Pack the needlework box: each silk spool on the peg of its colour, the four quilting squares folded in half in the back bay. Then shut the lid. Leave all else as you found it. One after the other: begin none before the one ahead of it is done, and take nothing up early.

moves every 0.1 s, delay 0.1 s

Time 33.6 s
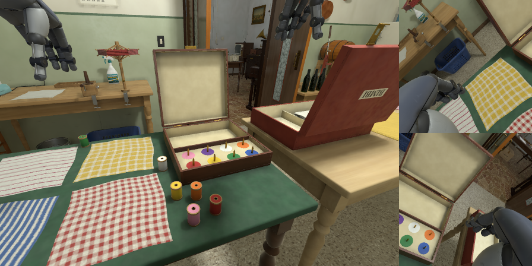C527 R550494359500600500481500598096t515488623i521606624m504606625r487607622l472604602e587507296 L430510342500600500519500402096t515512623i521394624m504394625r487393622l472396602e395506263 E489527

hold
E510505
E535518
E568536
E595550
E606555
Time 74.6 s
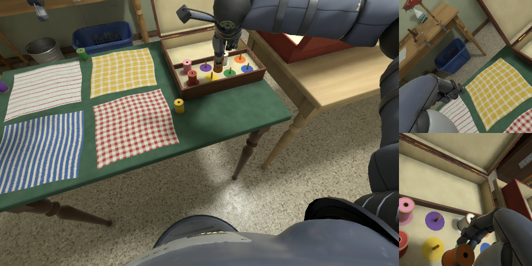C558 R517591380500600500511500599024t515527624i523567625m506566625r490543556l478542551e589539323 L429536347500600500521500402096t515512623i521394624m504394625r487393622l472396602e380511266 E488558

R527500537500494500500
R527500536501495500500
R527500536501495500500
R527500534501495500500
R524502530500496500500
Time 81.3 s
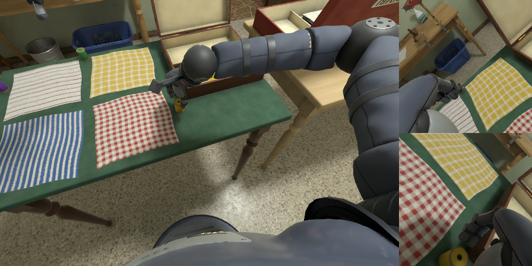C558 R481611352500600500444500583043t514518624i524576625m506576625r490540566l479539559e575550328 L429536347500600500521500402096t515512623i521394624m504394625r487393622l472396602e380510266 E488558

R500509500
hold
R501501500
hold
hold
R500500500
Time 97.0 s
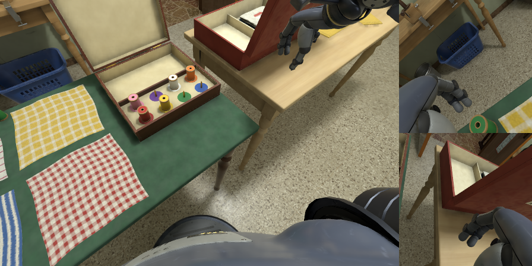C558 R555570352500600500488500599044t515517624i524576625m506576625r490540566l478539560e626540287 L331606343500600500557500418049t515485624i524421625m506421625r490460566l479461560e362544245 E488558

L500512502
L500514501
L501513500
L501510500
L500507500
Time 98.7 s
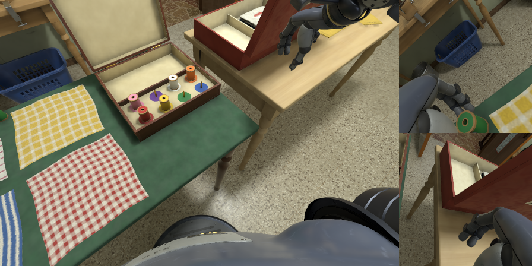C558 R555570352500600500488500599044t515517624i524576625m506576625r490540566l478539560e626540287 L331614343500600500557500418026t515473624i523432625m506432625r490460564l479461558e362547247 E488558

Lt501489497i499507498m500507498r500500497l501499497
Li499508498r500500497
Lt501489497r500500497l500500498
L500499500t501488497r500500497l500500498
L500495500t501487497l500500498
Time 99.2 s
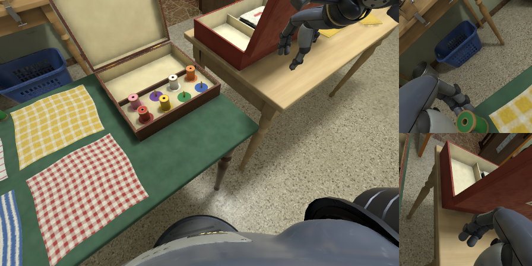C558 R555570352500600500488500599044t515517624i524576625m506576625r490540566l478539560e626540286 L331614343500600500557500418024t515473624i523434625m506433625r490460560l479460554e362547247 E488558

L500489500r500499497l500499498
L500481500l500499498
L500474500
L501470500r499499499l500499499
L502469500e500488497
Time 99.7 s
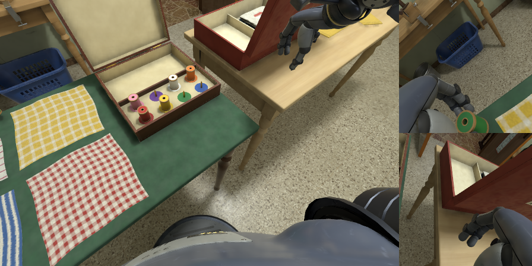C558 R555570352500600500488500599044t515517624i524576625m506576625r490540566l478539560e626540287 L331604344500600500557500418024t515472624i523433625m506433625r491459557l479459551e362544245 E488558

L507470500
L514472501r500498499
L525478502499502500500
L535485504500504500500
L542493505500506500500
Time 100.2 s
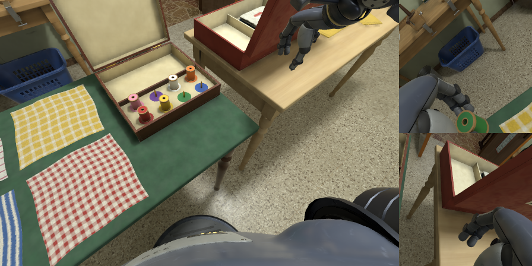C558 R555570352500600500488500599044t515517624i524576625m506576625r490540566l478539560e626540287 L339590344500600500556500417024t515472624i523433625m506433625r490457556l478458551e362540244 E488558

L545498504500507500500
L547499505500508500500e501496503
L547500505499508499500e502494506
L548500505500508499500
L547500504500507500500
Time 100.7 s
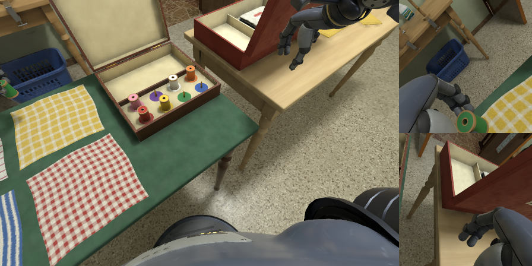C558 R555570352500600500488500599044t515517624i524576625m506576625r490540566l478539560e626540287 L364589347500600500544500410024t515472624i523433625m506433625r490457556l478458551e362538245 E488558

L547500504500507500500
L547500505500508499500
L546500505500508499500e505493514
L546500505500508500500
L547499504500508500500
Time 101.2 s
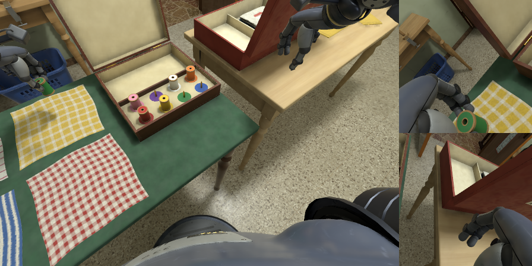C558 R555571352500600500488500599044t515517624i524576625m506576625r490540566l478539560e626540286 L390589349500600500530500405024t515472624i523433625m506433625r490457556l478458551e365536253 E488558

L547500504499508499500
L547500505500507499500
L547500505500507500500
L546500504500508500500e513493523
L546500504500508500500e515492524
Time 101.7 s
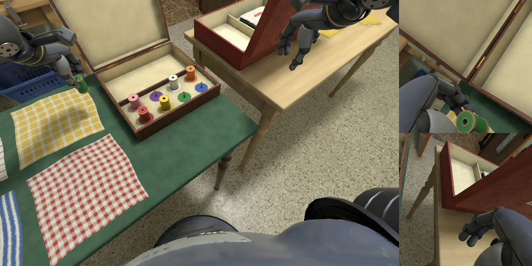C558 R555571352500600500488500599044t515517624i524576625m506576625r490540566l478539560e626540286 L416589352500600500517500401024t515472624i523433625m506433625r490457556l478458551e371534265 E488558

L547500505500508500500e516495525
L547499505500508500500e518496526
L546500505500507499500e520496526
L546500504500507499500e521497525
L547500504500508500500e523498525
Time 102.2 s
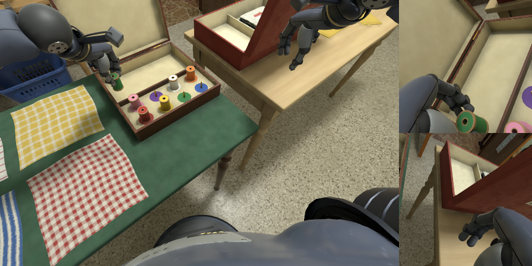C558 R555571352500600500488500599044t515517624i524576625m506576625r490540566l478539560e626540286 L441589355500600500502500400024t515472624i523433625m506433625r490457556l478458551e381531279 E488558

L547500504500508500500e525498525
L547499505500508499500e526498524
L546499505501507499500e528498523
L546500504501507500500
L545500504500507500500
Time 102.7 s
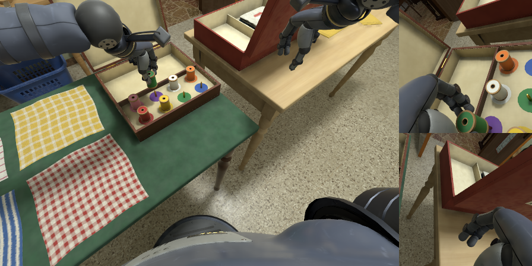C558 R555571352500600500488500599044t515517624i524576625m506576625r490540566l478539560e626540286 L467589357500600500488500401024t515472624i523433625m506433625r490457556l478458551e396530292 E488558

L540502504500506500500
L533505503500505500500
L522507502
L512508501e510501505
L504510500
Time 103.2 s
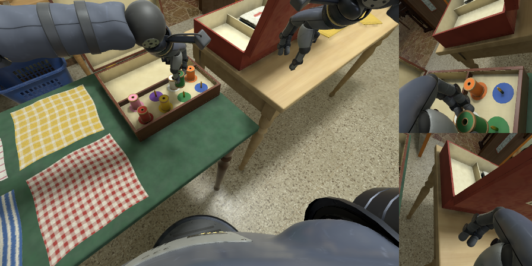C558 R555571352500600500488500599044t515517624i524576625m506576625r490540566l478539560e626540286 L484591359500600499479499402024t515472624i523433625m506433625r490457556l478458551e407532299 E488558

L500510500
L500508500
L500505500
hold
hold
